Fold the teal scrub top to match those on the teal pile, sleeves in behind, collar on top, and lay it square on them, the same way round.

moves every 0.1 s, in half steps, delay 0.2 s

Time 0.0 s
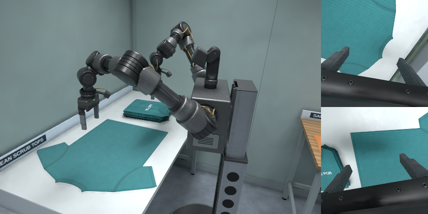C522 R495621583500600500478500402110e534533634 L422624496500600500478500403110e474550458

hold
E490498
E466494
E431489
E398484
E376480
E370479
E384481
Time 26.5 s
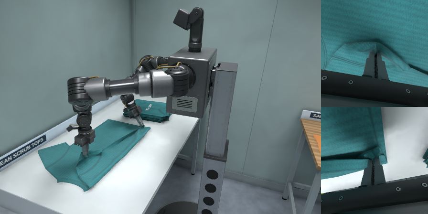C522 R474691622548585479540500592003e483590657 L404685522493600503540500592003e422578473

R516500479500496500500 L533498467 B515500490
R513500478500496500500 L529500470500496500500 B513500492
R511500479500496500500 L525502469500496500500 B512500492
R510500481500496500500 L523500472500496500500 B511500493
R509500486500496500500 L521498477 B509500494
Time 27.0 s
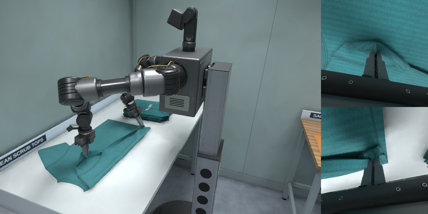C522 R474691622548585479540500592003e480590662 L404685521493600503540500592003e414577471

R507500486 L517500478500498500500 B508500495
R504498490500498500500 L514500481500496500500 B506500496
R503498490500498500500 L511500485 B505500497
R500500494 L508500488
R500500496500498500500 L505500491
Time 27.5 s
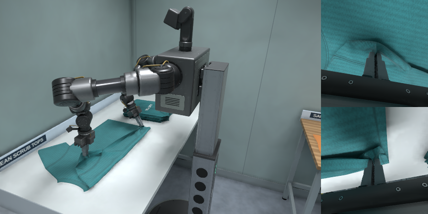C522 R473691621548585480539500592003e478591664 L404685520493600503539500592003e409578469

R498500496500498500500 L503498492500498500500
hold
hold
L498500501
hold
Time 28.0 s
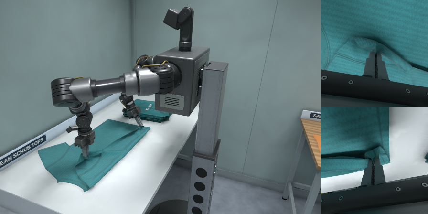C522 R473691620548585480538500592003e477591663 L405684519493600503538500593003e409578468

hold
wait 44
R504494498 L511486495498500496500
R509490496 L522474491497500493500
R513484495 L533460486495500489500
R517482493 L539456484495500487500
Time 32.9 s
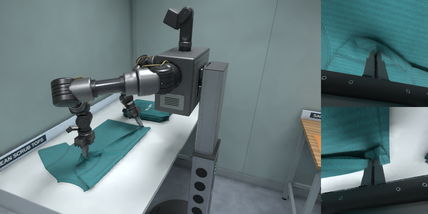C522 R473690620548585480538500592003e477591663 L405684518494600503538500593003e409577467

R517478493 L543448482494500485500
R518478492 L546444481493500483500
R520478492 L551442481491500482500
R521476493 L552440479491500482500
R521476493 L552440479492500482500
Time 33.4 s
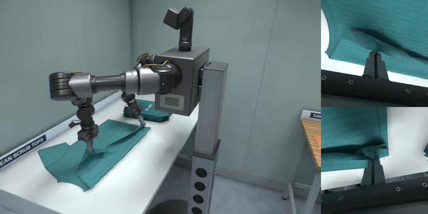C522 R477686619548586480538500592003e478588666 L415672514504600499538499593003e409570464

R520474492 L552438479492500482500e505456491
R520476492 L551440481492500482500
R518478492 L548442480492500482500
R519480494500500500500 L546446481492500482500
R517480493 L543452482493500483500
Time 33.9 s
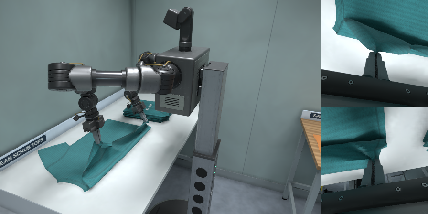C522 R482680617548586480538500592003e481585670 L427657509519598492538500593003e410560462

R513482495 L538458487495502487500
R513486495 L531466487495500489500
R517498493 L530486488496500491500
R522508491499500498500 L530506488496500491500
R528516489498500496500 L536520487496500491500
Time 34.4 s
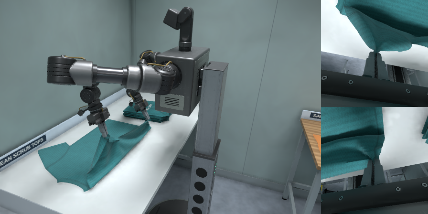C522 R486675615548586480538500592003e482583672 L437646505530594487538500592003e412554459

R530520488498500496500 L539524484496500491500
R530520488498500496500 L539524484497500493500
R526516489 L531520487497500493500
R513512495498500496500 L511520495498500494500
R500510500 L491522504498500496500e495508513
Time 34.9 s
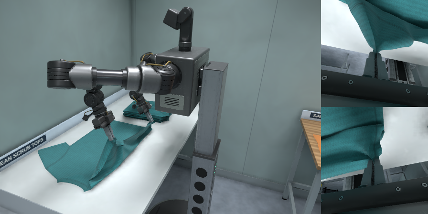C522 R492679613550584479538500592003e483588672 L446650502537591485538500592003e412559459

R491508504498500496500 L476526510498500496500
R489510505498500496500 L469530513
R489512505498500494500 L467536514498500496500
R487512505 L465538514498500496500
R487512505498500494500 L461540516498500496500
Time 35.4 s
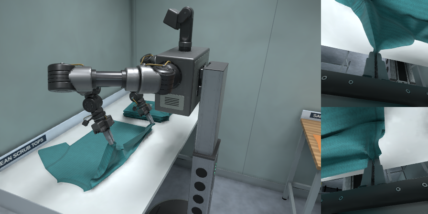C522 R492682612552583478538500592003e483590671 L444656503541590483538500592003e410562462

R485514506498500494500 L459542517498500496500
R485516506498500494500 L457544518498500496500
R485516506498500494500 L457546518498500496500
R485516506498500494500 L456548518498500496500
R483516507498500494500 L456548518498500496500
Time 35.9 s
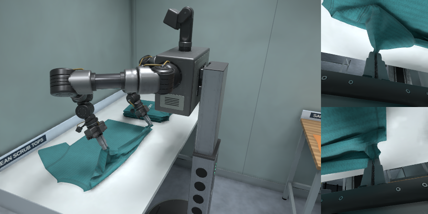C522 R489685614556580477538500592003e481592668 L434666506545587482538500592003e408569470

R483514507498500494500 L456548518497500497500
R485514506498500494500 L456546518497500497500
R486516508498500494500 L458544519498500496500
R486516508498500494500 L457542518498500496500
R487514505498500494500 L461542516498500496500
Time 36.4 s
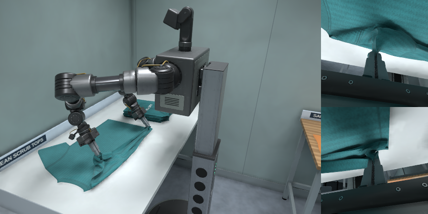C522 R485689615560576475538500592003e478595664 L423678511549585480538500593003e407577482

R487512505500498494500 L463540515498502496500
R487512505 L467536514
R489512505498500496500 L469534513498500496500
R491510504498500496500 L472530511
R493508503498500496500 L478526509497500499500
